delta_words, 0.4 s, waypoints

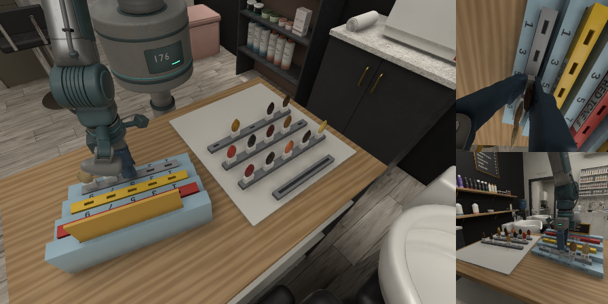R -243 482 346, 0 100 0, 37 0 -93, 11. Base. Camera 551, 1 76 65, 100 -2 0

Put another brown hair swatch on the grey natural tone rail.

R down 10 tipaway 0 close 3
